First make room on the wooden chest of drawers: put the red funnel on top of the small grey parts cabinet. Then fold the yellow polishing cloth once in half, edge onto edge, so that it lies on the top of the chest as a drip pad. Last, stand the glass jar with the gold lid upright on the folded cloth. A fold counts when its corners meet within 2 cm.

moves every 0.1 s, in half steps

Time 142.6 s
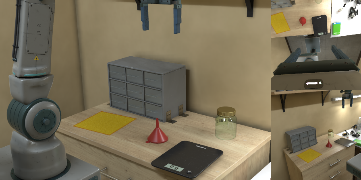C519 R522554549500600500575500434110e447504505

hold
R500516508501500499500
R496540523503500497500
R493562537506500495500
R491580546509500492500
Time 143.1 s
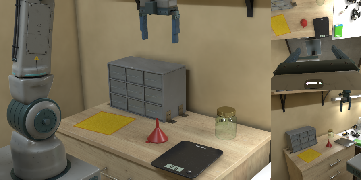C519 R521564555503600503575500434110e446504506

R493588551509500492500
R493590554509500492500
R491590555509500492500
R491590552509500492500
R491590552510500490500
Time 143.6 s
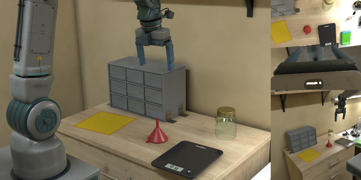C519 R519589569510599511575500434110e448505509

R491590552512500492500
R491590552510500493500
R493590551509498492500
R493590554509500492500
R491590552509500492500
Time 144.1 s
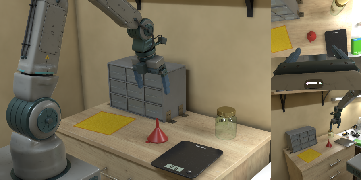C519 R517614584517597519575500434110e454508519

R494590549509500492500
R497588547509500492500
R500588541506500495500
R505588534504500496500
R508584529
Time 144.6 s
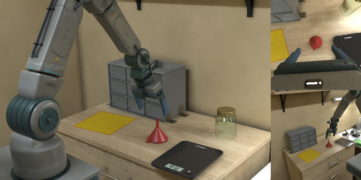C519 R517639595522594525575500434110e463516535

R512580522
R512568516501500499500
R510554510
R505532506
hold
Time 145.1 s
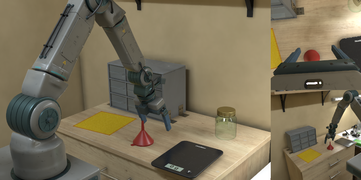C519 R519653599523594525575500434110e472526546

hold
hold
hold
R483502494
R465502486
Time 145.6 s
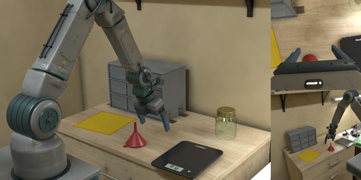C519 R517653598523594525575500434110e471525546

R454500483
R451500483
R459502486
R471502489
R486500494
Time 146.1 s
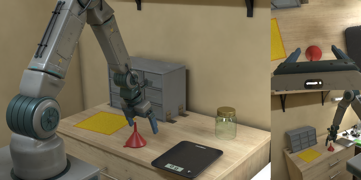C519 R506654594523594525575500434110e465522545

hold
R500500500
hold
R497500500
R483500494
R469500488
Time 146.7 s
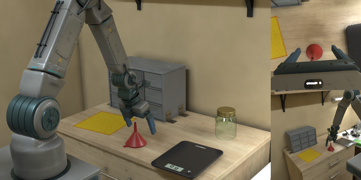C519 R504654593523594525575500434110e464522545

R468500486
R475500491
R485500495
R493500498
hold
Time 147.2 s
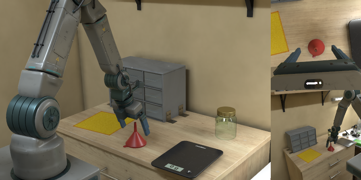C519 R499654591523594525575500434110e460520545

hold
R501500499500500500460
R500500500500500500460
R500500500500500500460
R500500500500500500460
R500500500500500500460
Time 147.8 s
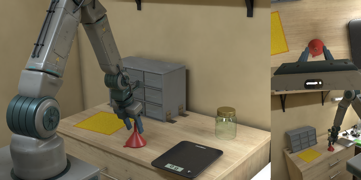C519 R499654591523594525575500434033e460520545

R500500500500500500475
hold
hold
R500494500
R501470501501500501496
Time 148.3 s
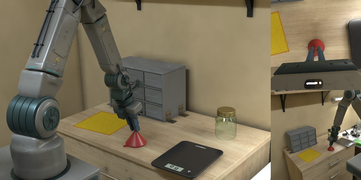C519 R499653591523594525575500434012e460520545

R503442506
R509418522
R514408541
R518408554
R522410559
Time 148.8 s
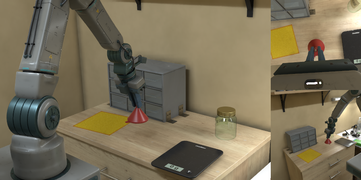C519 R502630601522594526575500434012e452513536

R522410562
R522410562
R521412560
R522412562
R523414563
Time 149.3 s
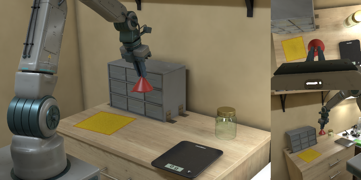C519 R508605617522594526575500433012e450513536

R525418567
R529430577
R533444587
R535462596
R536478600
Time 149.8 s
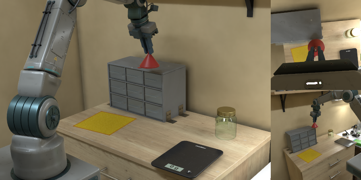C519 R516589640522594525575500434012e456522549

R536492603
R536500600
R530510582
R523516563
R520516553
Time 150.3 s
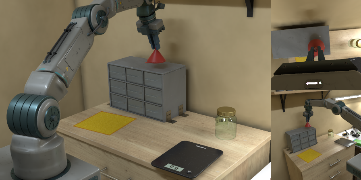C519 R523591662522594525575500434012e467547569

R514526539
R509536522
R503528509
R500520503
R500512500
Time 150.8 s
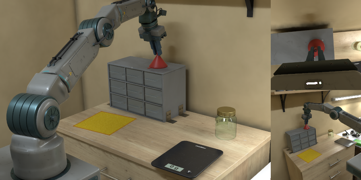C519 R525598666522594526575500434012e471558574

hold
hold
hold
R500504500500500500518
hold
R501502501
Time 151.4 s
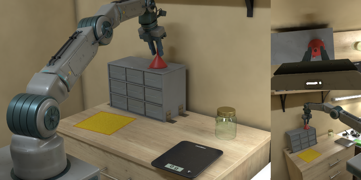C519 R525599666523594526575500434030e471556574

hold
R495498494
R478494477
R459492459
R435498446499498501500
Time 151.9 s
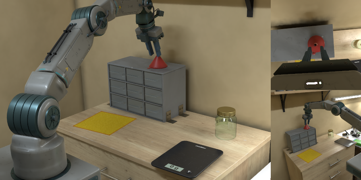C519 R520598662523594526575500434030e465545569

R420514444494496503500e434416455
R412532453491496505500
R411548463491494508500
R415560473490494510500
R416566477487494509500
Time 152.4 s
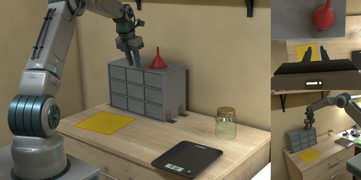C519 R498608650517596521578500437030e451530561

R418572483487494509500
R425576485488494508500
R433580486488494508500
R437584491488494511500
R439588497488496511500
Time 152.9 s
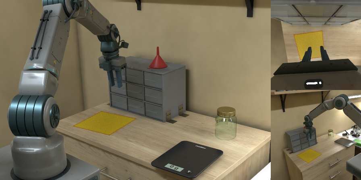C519 R478629646508599511581500442030e446533565

R445590497488496508500
R449592496488496508500
R456592497490496507500
R470588498494496505500
R479582498496498504500
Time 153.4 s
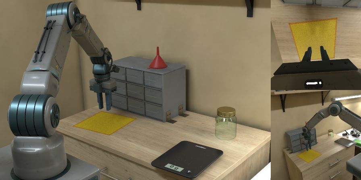C519 R465654646501600501583500445030e445545575

R492564497
R497544500
R500520500
R500506500
R500500500
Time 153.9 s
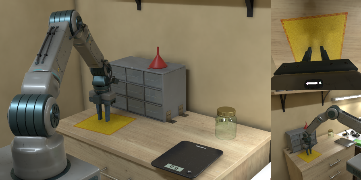C519 R464664645500600500583500445030e446551579

hold
R500502500
R501512499
R504520499
R503518500
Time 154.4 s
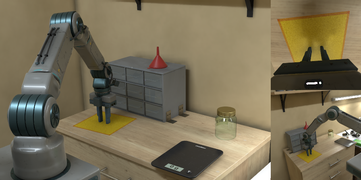C519 R464667645500600500583500445030e446552579

R500510500
hold
hold
hold
R500508500
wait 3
R500508500500500500494
hold
hold
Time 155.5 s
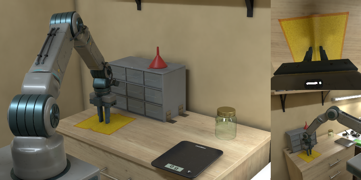C519 R464667645500600500583500445024e446553579

R500506500
hold
R500508500
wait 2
R500508500500500500497
hold
R499508499500500500497
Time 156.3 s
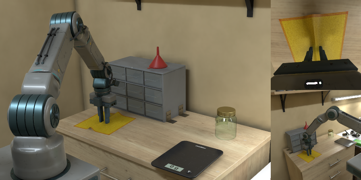C519 R464667645500600500583500445021e446553579

hold
R500508500500500500497
hold
R500508500500500500497
hold
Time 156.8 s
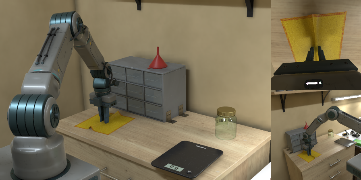C519 R464667645500600500583500445014e446553579

R499508499500500500497
hold
R499508499499500501497
hold
R500508500500500500497
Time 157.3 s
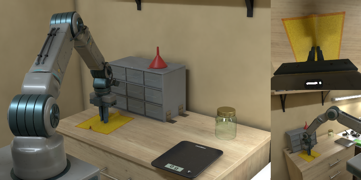C519 R464667645500600500583500445007e447553579

hold
hold
hold
R499476501
R493450504
R481420512503500503500
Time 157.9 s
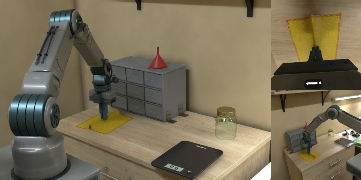C519 R464662646500600500583500445002e446550578

R478408512507500510500
R510424493512500519500
R549452468516500526500
R575482451519500529500
R582504445519500526500
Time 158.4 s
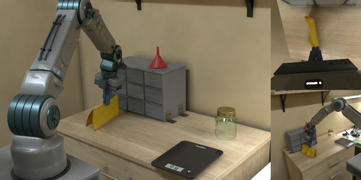C519 R470646641482598512581521446002e459538566

R581522443518500525500
R578532446516500526500
R575544449518500527500
R572550451519500529500
R565554455519500529500
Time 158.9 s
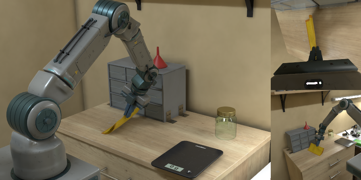C519 R491655627459587527572549452002e488544553

R556552461518500527500
R543540470515500522500
R532526478511500515500
R516512488505500509500
hold
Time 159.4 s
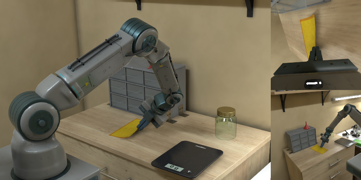C519 R502664620444574537562567459002e506557544

R499500501
hold
hold
R500500500501500499512
R500500500
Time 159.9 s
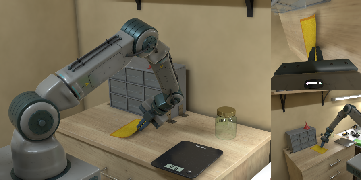C519 R502664620444574537562567459013e506557544

R501502499500500500500
hold
R501500499
R512494492
R523484484
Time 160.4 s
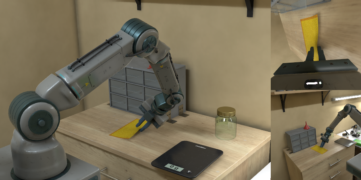C519 R503664620444574537562567459014e506557543

R530470480
R530466480
R519478488
hold
R500500500
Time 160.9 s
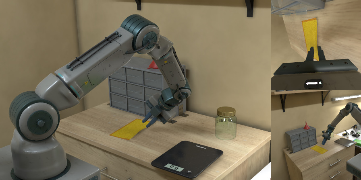C519 R509658616444574537562567459014e506554540

hold
R503496497499500499540
R521480494497502494540
R541460489496506487540
R566444479495510480540
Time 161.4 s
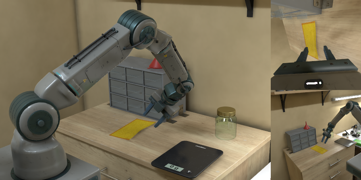C519 R515652614451579537565562456069e505550539

R581440476492512474540
R593448470491514470526
R599458468490514469500
R600470464490516469500
R597478464488518470500
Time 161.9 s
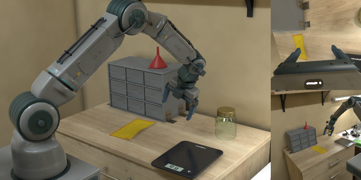C519 R541640606480592535572538442110e498540536

R597480464487518468500
R597482464487518468500
R597482464485520470500
R595482463485520473500
R593484470487518474500
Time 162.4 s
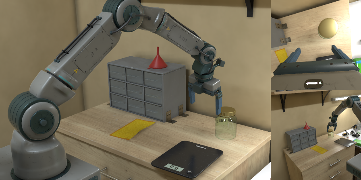C519 R567635596511597523567510426110e495539539

R588492480488516476500
R569504498492512486500
R546512511496506493500
R521510511
hold
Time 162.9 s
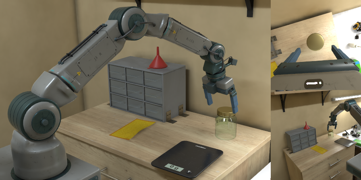C519 R581636596522596517562500421110e498546544

R500500500
hold
R501504501
R506518503
R510536507
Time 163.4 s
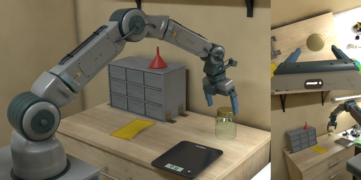C519 R582639597522596517562500421110e499548545

R514548509
R514550512
R514550512
R514548512
R512542507
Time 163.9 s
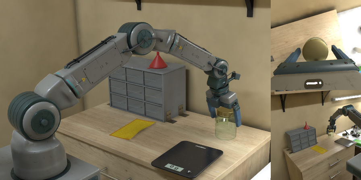C519 R585652600522596517562500422110e504559548

R510534507
R504520504
R501506501
hold
hold
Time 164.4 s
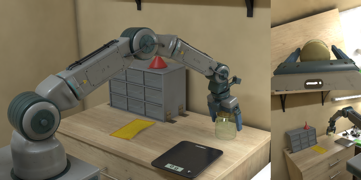C519 R586656600522596517562500422110e506563549

R500500500500500500460
R500500500500500500460
R500500500500500500460
R500500500500500500460
R497496500500500500490
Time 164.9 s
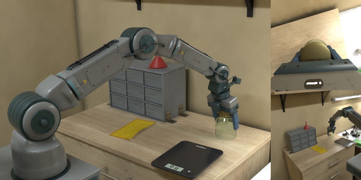C519 R586656601522596517562500422079e505563549

R493470501500500500490
R483442505500500500490
R454432507e457434504
R425440510500498500500
R403460514
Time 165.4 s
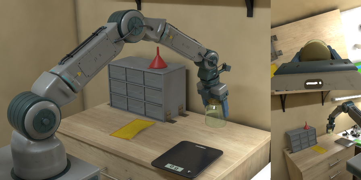C519 R574642603522596518563500422079e497549549

R395482514500498500500
R391494515499498501500
R391494515499498501500
R391494515500498500500
R389494516500498500500
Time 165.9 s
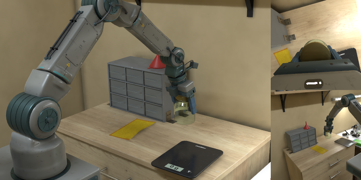C519 R544641606522596518564500423079e479533550

R390496518499496501500
R393496521
R394494525501498501500
R394494531501498501500
R397494539500498500500
